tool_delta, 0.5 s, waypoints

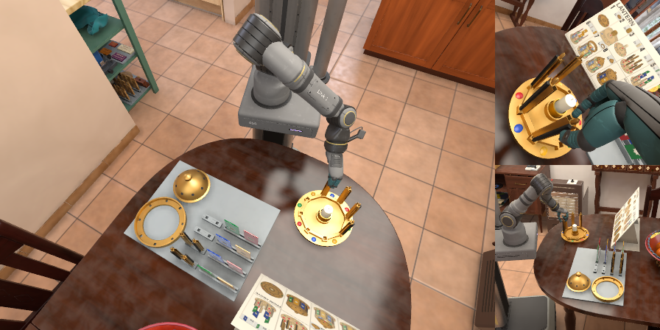R 249 777 381, -1 100 0, -9 0 -100, 13, tips 13 21 104, 13 58 105, 6 36 61. Base. Camera 918, -2 87 49, 100 2 0

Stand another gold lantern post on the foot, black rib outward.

R443533426500499502501t500500500i500500501m500501500 B501500500
